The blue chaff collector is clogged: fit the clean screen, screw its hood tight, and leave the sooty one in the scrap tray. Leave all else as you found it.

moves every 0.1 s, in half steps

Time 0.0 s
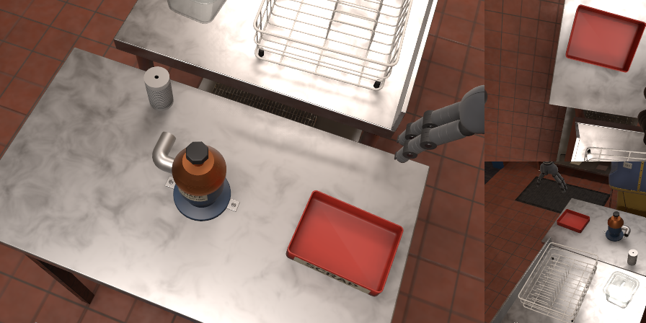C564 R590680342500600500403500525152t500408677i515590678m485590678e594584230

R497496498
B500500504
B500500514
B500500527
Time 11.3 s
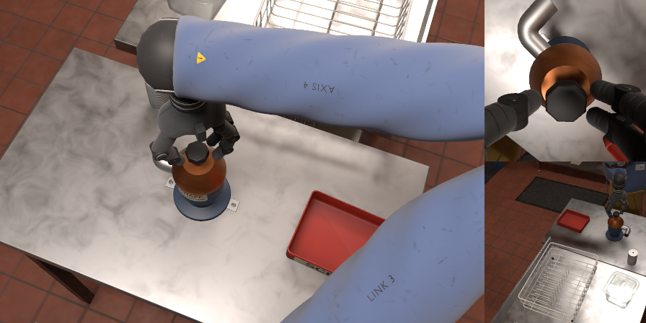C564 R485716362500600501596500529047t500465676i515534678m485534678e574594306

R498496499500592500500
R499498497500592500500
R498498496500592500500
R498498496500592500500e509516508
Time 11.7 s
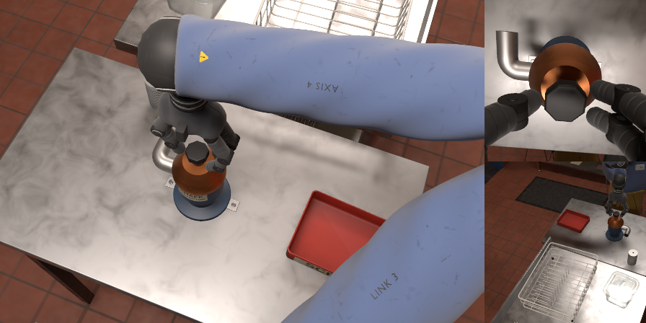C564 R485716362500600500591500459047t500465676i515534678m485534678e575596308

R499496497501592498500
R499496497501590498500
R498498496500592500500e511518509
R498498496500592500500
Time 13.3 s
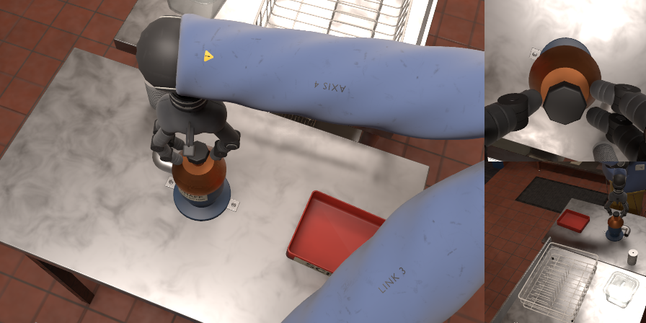C564 R485716362500600500401500514047t500465676i515534678m485534678e579603312

R498496496500590500500
R499496497500592500500
R499498497500592500500
R498498496500592500500e509516508
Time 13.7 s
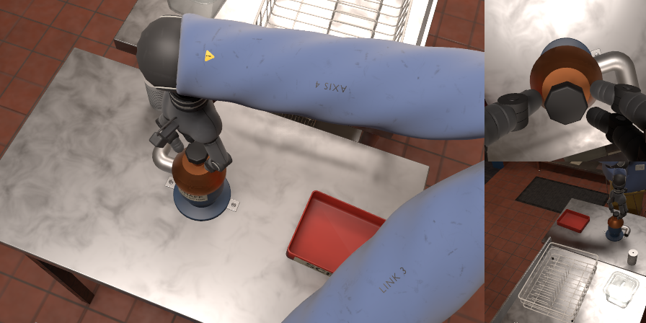C564 R485716362500600500435500576047t500465676i515534678m485534678e579604312

R498498496500580500500
R499498497500544500500
hold
hold
Rt500501500i500498500m500498500
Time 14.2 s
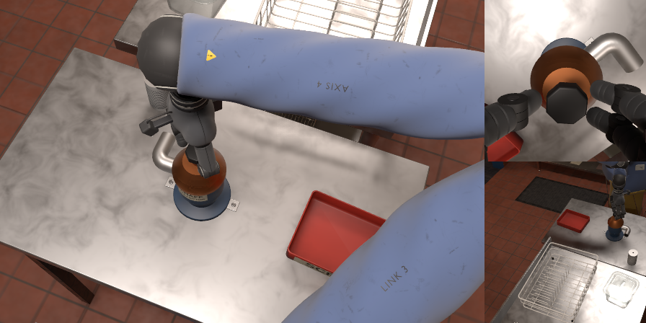C564 R485716362500600500459500591047t500465676i515534678m485534678e580605313

Rt500505500i500495500m500495500
R498496499i500495500m500495500
Rt500505500i500495500m500495500
Rt500505500i500495500m500495500
Rt500499500i500495500m500495500
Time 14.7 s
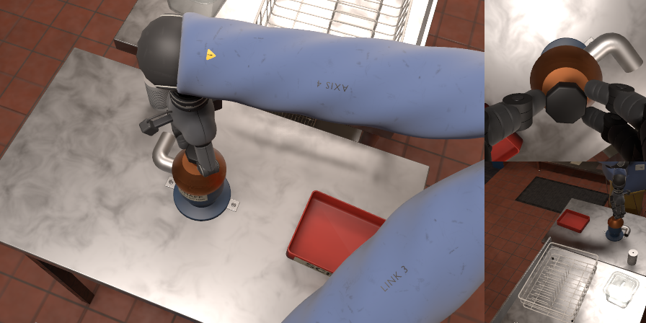C564 R485716362500600500459500591036t500469677i515528678m485528678e580605313

R499498497501498498500t500499500i500495500m500500499
Rt500511497i500493498m500492498
Rt500524492i500486495m500484495
R499496497500492500500t500527490i500482493m500481494
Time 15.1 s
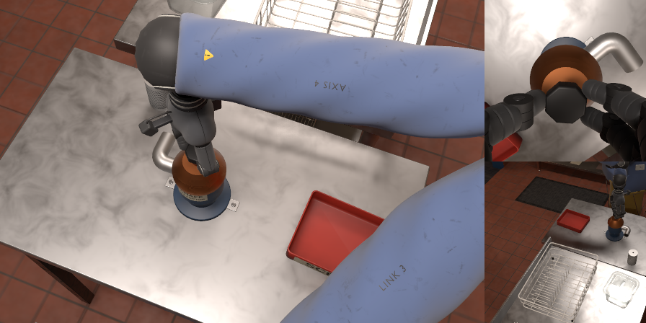C564 R485716362501600500458500591034t500470677i515526678m485527678e579605313

R499496497500460500500t500521492i500485495m500484495e494478483
R498496499500426500500t500523491i500483494m500482494
R497496498500410500500t500526490i500481493m500480493
R498496499499406502500t500529488i500479492m500478492
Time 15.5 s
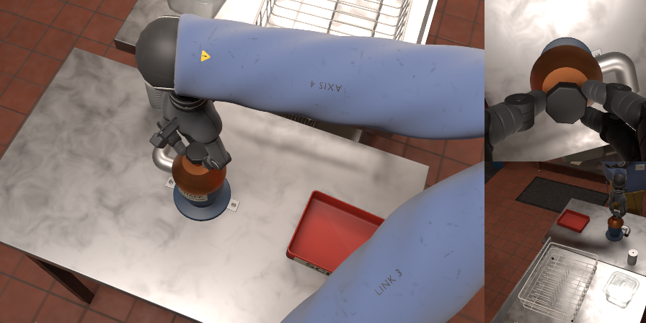C564 R485716362501600500427500568032t500471676i515526678m485526678e577600310

R497496498499408502500
R497496498500408500500
R497496498500408500500e503502499
R497496498502410501500e511514504
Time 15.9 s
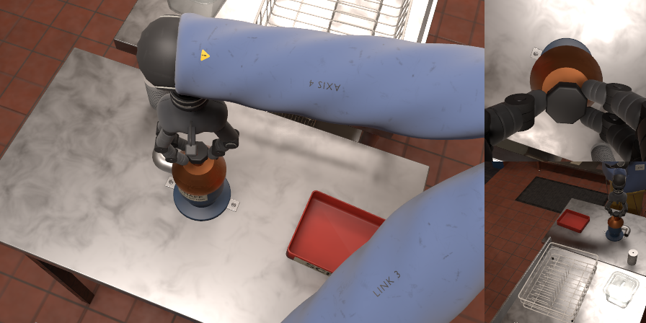C564 R485716362500600500400500494032t500471676i515525678m485526678e576599309

R498496496502412501500
R496496495500410500500
R496496495498408499500e500500500
R496496495500408500500
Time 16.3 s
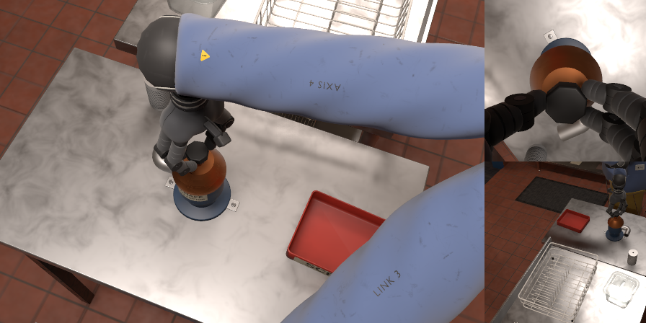C564 R485716362501600500428501431032t500471676i515525678m485526678e576598309

R496496495499408502500
R496496495499408502500
R496496495500408500500
R497496494500408500500e501500498
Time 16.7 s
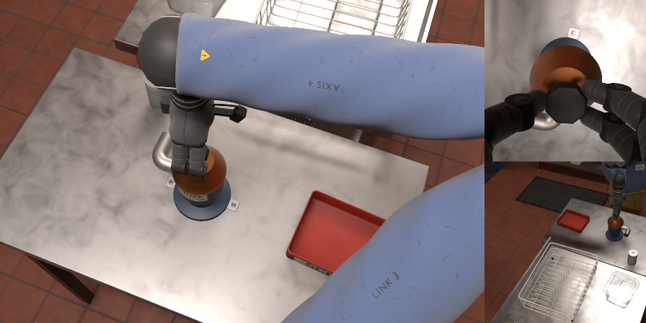C564 R485716363500600500482500402032t500471676i515525678m485526678e575596308

R497496494500408500500
R497496494500408500500
R497496494498408499500
R498496495498408499500e501500498
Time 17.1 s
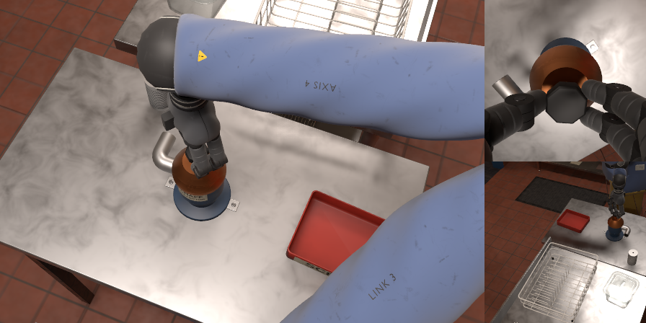C564 R485716363500600501550501414032t500471676i515525678m485526678e574594307

R498496495500408500500
R499496493500408500500
R498496495498410499500
R498496495498410499500
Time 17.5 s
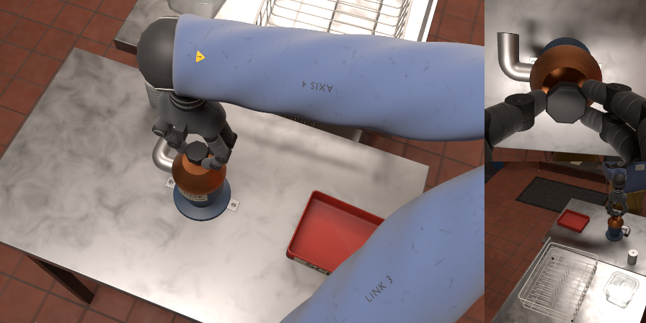C564 R485716363500600500597500476032t500472676i515526678m485526678e573593306

R498496495500408500500e504500498
R500496496500408500500
R500496496500408500500
R500496496500408500500
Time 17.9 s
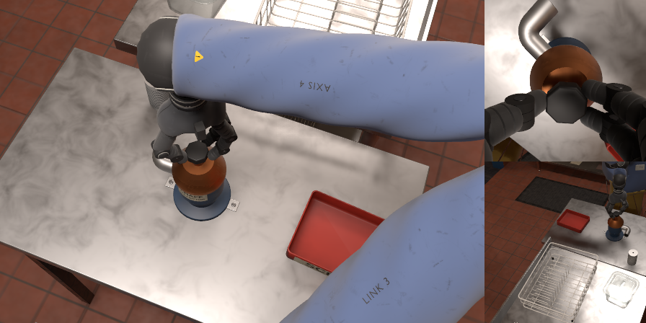C564 R485716362500600500589500546032t500472676i515526678m485526678e572591304

R500496496500408500500
R500496496500408500500
R499496497500416500500e498498499
R499496497500452500500
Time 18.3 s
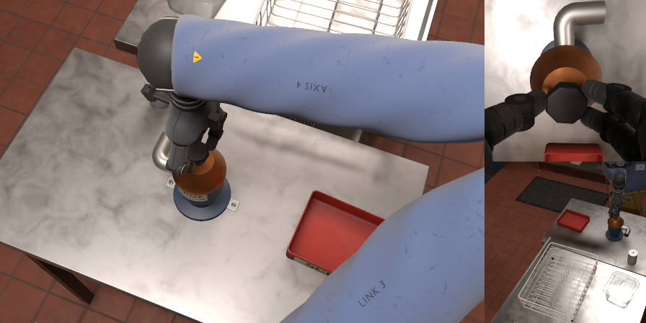C564 R485716362500600500539500592032t500472676i515526678m485526678e570589303

R499496497500486500500
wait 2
Rt500520493i500485495m500485495
Rt500506498i500496499m500495499
Rt500499500i500501500m500501500
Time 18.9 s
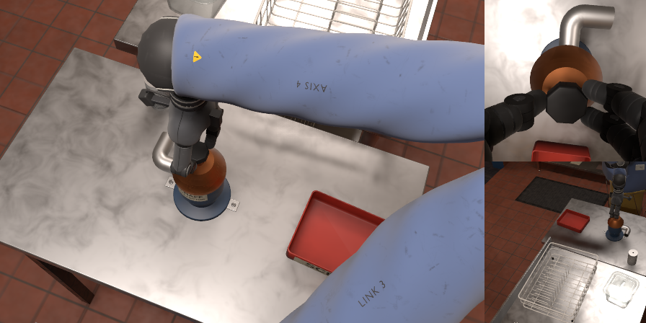C564 R485716362500600500534500594034t500470676i515526678m485527678e570589303

R499496497501508498500t500498500i500502500m500502500
R499496497501540498500t500497500i500503500m500503500
R499496497500574500500t500496500i500505500m500504500e520524514
R499498497500590500500t500495500i500506500m500505500e529536518
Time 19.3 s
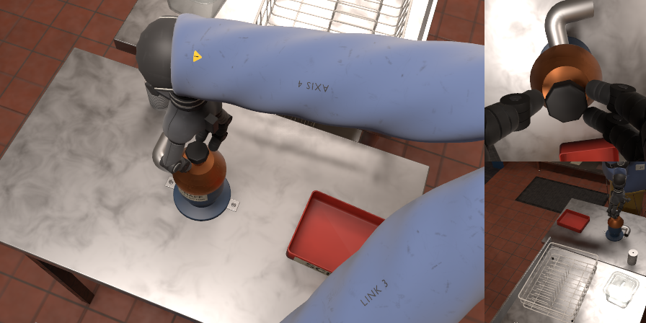C564 R485715362500600500567500574042t500466677i515531678m485531678e572591304

R499498497500592500500t500498500
R497498498500590500500t500499500
R495496497501592498500
R498498496501592498500e511514509
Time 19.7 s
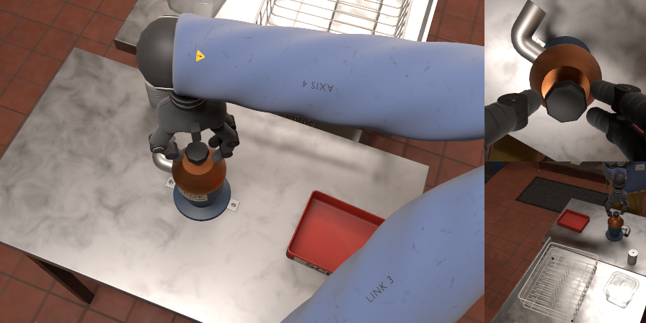C564 R485715362500600500599500512047t500464677i515534678m485534678e573594306

R499498497500592500500
R501498498500592500500
R499496497501590498500
R498496496501590498500e509514508
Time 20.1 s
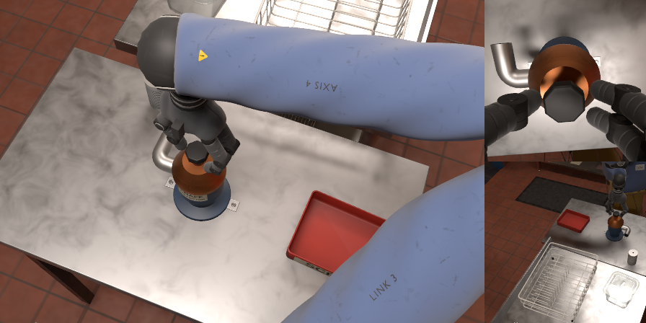C564 R485715362500600500583500444047t500464677i515534678m485534678e575595307

R498496496500592500500
R498498499500592500500
R498498499501590498500
R498498496501592498500e509514508
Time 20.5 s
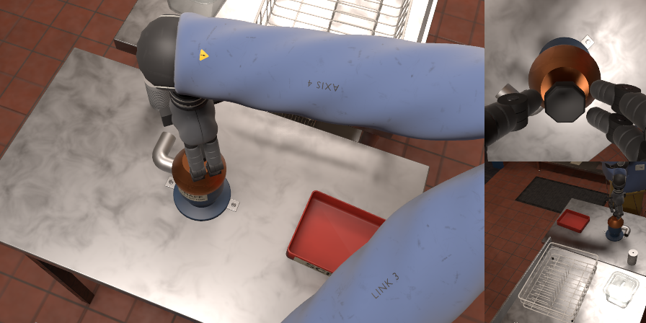C564 R485716362500600500535500406047t500464677i515534678m485534678e576597308

R498498496500592500500
R499498497500592500500
R499496497501592498500
R498496496501590498500e509514508
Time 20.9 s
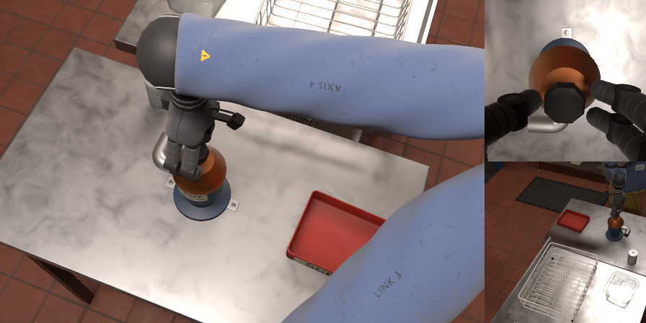C564 R485716362500600500464500407047t500464677i515534678m485534678e576599309

R497496498500590500500
R498498499500592500500
R499498497500592500500
R498498496500590500500
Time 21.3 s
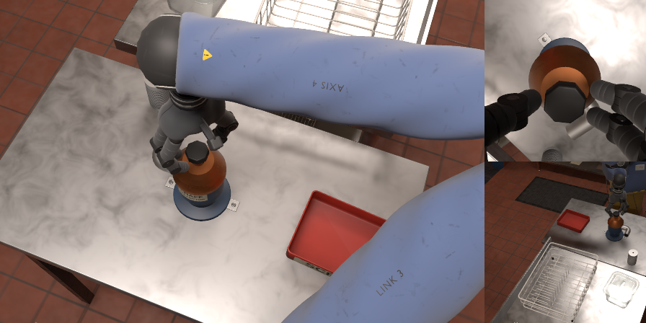C564 R485715362500600500408500461047t500464677i515534678m485534678e578601310

R499498497501590498500e509514508
R499498497501592498500
R498498496500592500500
R498496496500590500500
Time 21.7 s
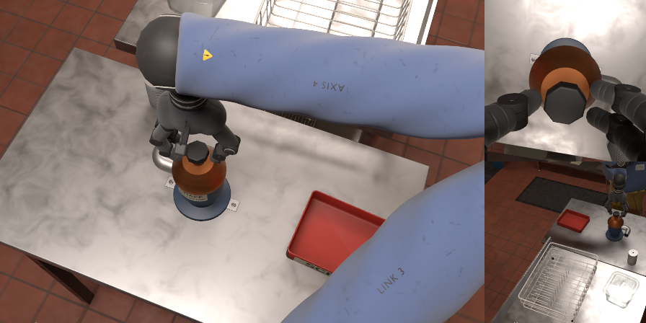C564 R485716362500600500402500522047t500464677i515534678m485534678e578602311

R499496497500590500500e511516504
R499496497500592500500
R499498497500592500500
R498498496501580498500
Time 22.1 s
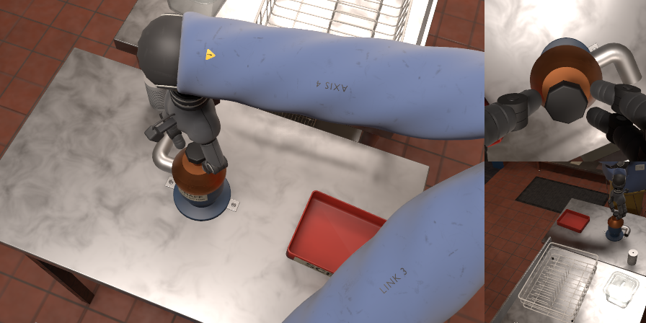C564 R485716362500600500440500580047t500464677i515534678m485534678e579604312

R498496496501544498500e508512507
R497496498
hold
R499498497
Rt500505500i500495500m500495500
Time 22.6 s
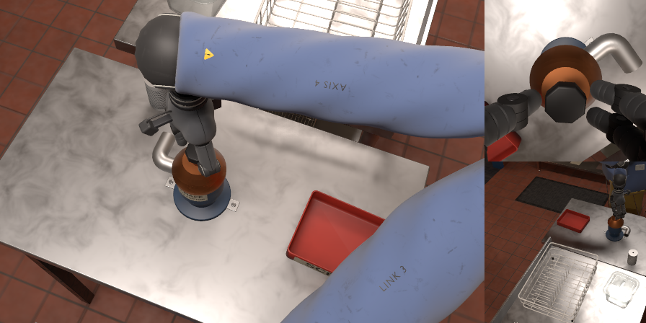C564 R485716362500600500457500590047t500464677i515534678m485534678e579604313

hold
Rt500505500i500495500m500495500
R499498497t500505500i500495500m500495500
Rt500499500i500495500m500495500
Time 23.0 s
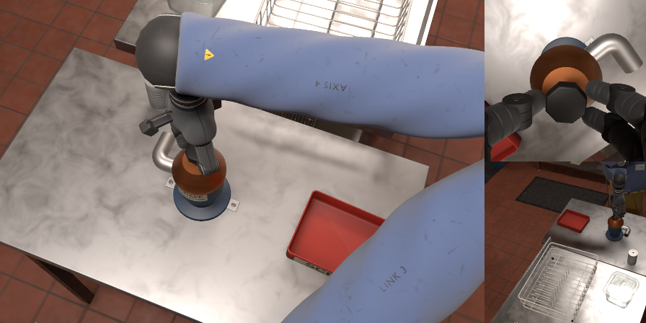C564 R485716362500600500457500590037t500469677i515529678m485528678e579605313

Rt500499500i500495500m500501500
Rt500508498i500495499m500495499
R499498497500498500500t500521494i500488496m500487496
Rt500523492i500486495m500484495
Rt500522492i500485495
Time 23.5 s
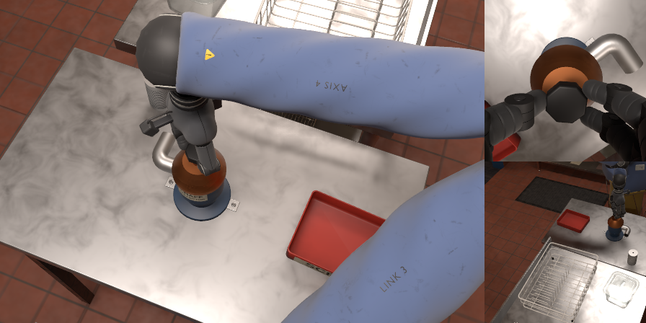C564 R485716362500600500456500590033t500471677i515526678m485526678e579605313

R498498499502488501500t500524491i500483494m500483494e499490490
R498498499500452500500t500527489i500480493m500480493e488468477
R498498499500420500500t500528488i500479492m500479492
R498496499500410500500
